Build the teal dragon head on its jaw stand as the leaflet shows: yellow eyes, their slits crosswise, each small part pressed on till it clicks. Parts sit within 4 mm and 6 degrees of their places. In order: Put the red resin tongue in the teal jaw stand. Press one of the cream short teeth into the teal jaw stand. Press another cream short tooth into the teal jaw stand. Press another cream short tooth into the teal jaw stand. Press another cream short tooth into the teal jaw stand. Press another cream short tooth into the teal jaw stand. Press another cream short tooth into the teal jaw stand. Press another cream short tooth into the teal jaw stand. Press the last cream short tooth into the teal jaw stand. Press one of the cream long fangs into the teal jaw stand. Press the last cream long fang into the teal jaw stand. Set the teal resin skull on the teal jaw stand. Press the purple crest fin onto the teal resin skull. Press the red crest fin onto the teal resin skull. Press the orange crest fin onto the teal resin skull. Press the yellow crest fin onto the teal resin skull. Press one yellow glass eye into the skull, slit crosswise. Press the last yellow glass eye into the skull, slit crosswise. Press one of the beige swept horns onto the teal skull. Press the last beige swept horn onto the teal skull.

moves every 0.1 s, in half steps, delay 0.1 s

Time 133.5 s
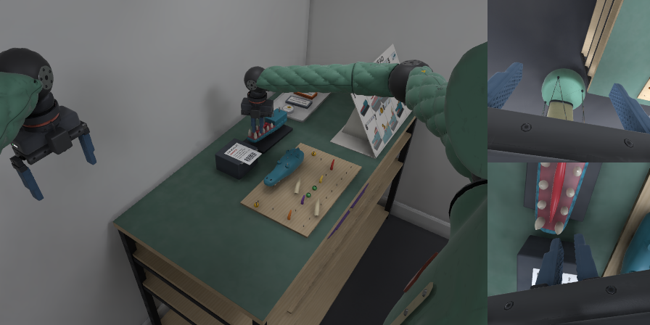C540 R502722556500600500597500476016e614636494 L405627392500600500558500581110e398588266

R566496429498532500500e561488495
R562504429498534500500
R562510429498532500500
R562516429498530500500
R551522443500524500500
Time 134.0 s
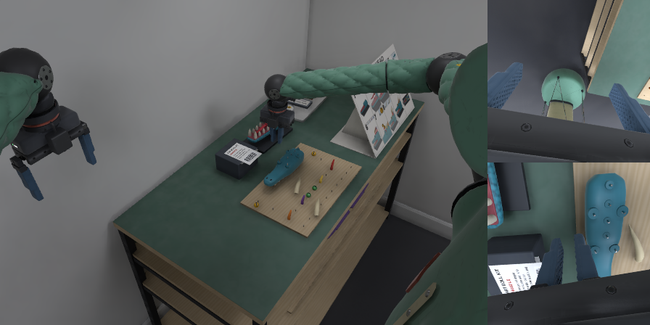C540 R519723537500600501586500449016e635632491 L405627392500600500558500581110e398588266

R536526461500514500500
R518520478498506500500
R506510489
hold
hold
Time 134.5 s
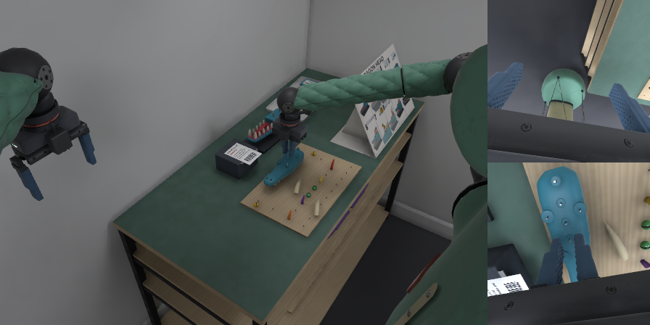C540 R526728530500600500580500441016e640632490 L405627392500600500558500581110e398588266

hold
R503494496500502500540
R502496498500502500540
R500496498500500500540
R500496498500500500529
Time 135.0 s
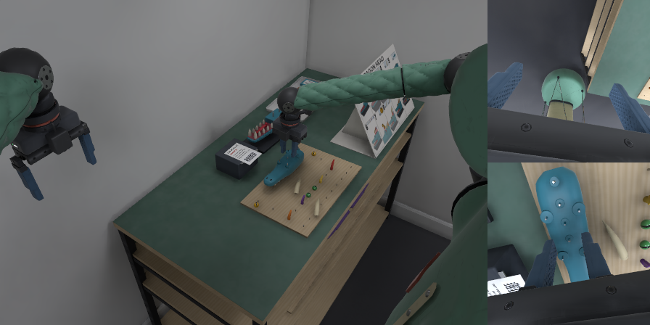C540 R526728530500600500580500440054e640632490 L405627392500600500558500581110e398588266

hold
hold
R501506496
R501522496502498500500
R500540498
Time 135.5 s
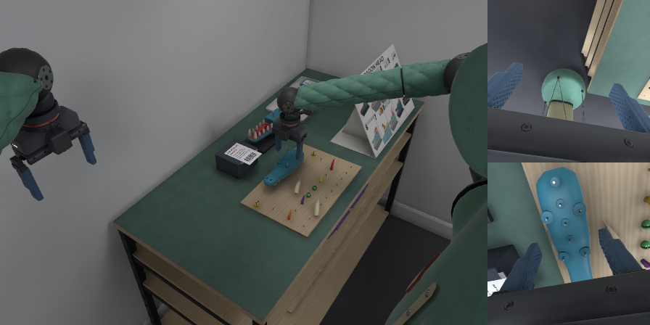C540 R526729530500600500580500440072e640633490 L405627392500600500558500581110e398588266

R501550496e469526503
R501548496e469524503
R500534498e471520504
R503520496
hold
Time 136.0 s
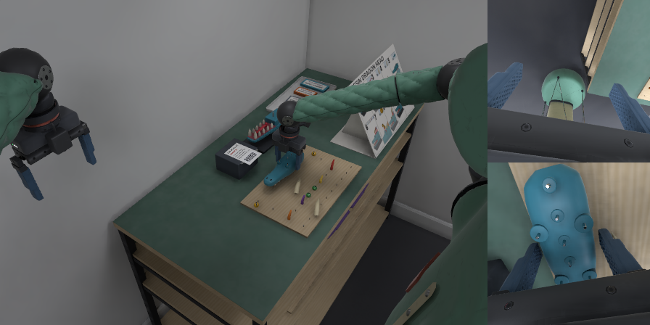C540 R526742530500600500580500441072e636636490 L405627392500600500558500581110e398588266

R500496498
hold
hold
hold
hold
R500498498
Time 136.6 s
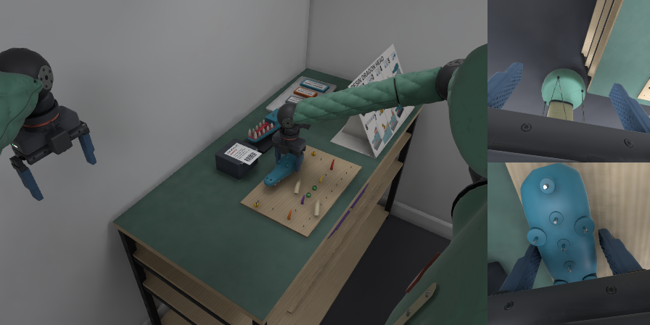C540 R526742530500600500580500441072e636636490 L405627392500600500558500581110e398588266

hold
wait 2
R500496498500500500460
R500496498500500500460
R500496498500500500460
R500496498500500500460
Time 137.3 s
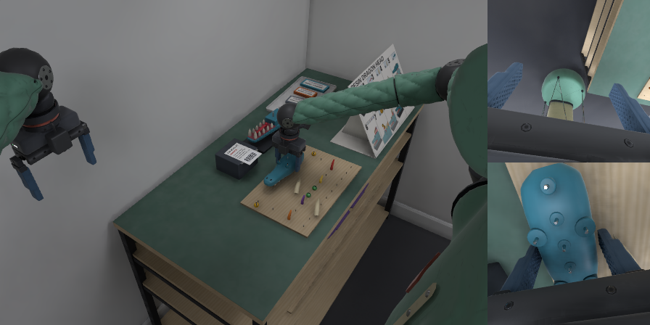C540 R526743530500600500580500441058e636637490 L405627392500600500558500581110e398588266

R500496498500500500490
R500496498500500500490
R500482498500500500490
R500460498
R499438508
R494422525
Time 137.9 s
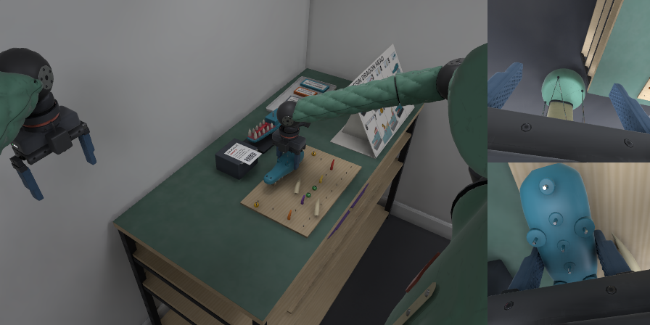C540 R526738531500600500580500441058e638634490 L405627392500600500558500581110e398588266

R491420545500502500500
R486430563
R484442574500502500500
R481448584502504500500
R481456584502504500500e433502514
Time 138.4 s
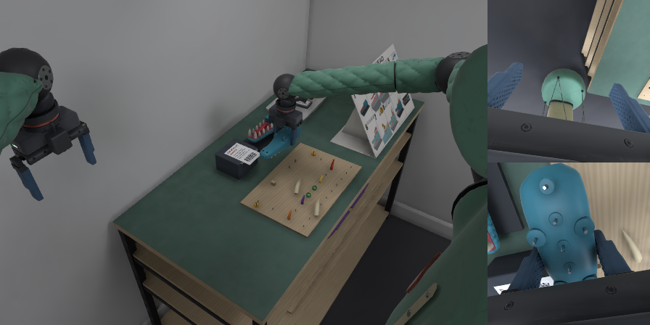C540 R523720547500600500579500439058e632632492 L405627392500600500558500581110e398588266

R480462586
R480466586502502500500
R482472588
R482480590502504498500
R480490586
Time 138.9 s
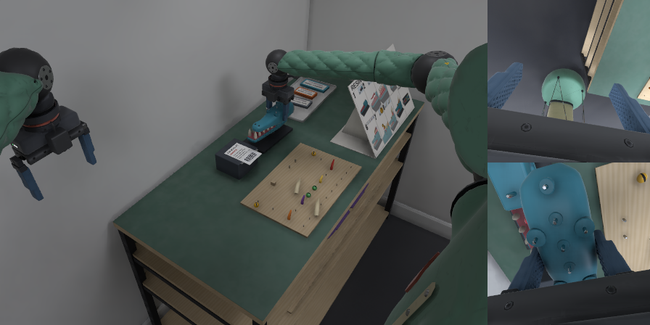C540 R517712572500600499578500437058e614633494 L405627392500600500558500581110e398588266

R483500572
R488510551
R496510526
R501502506
hold
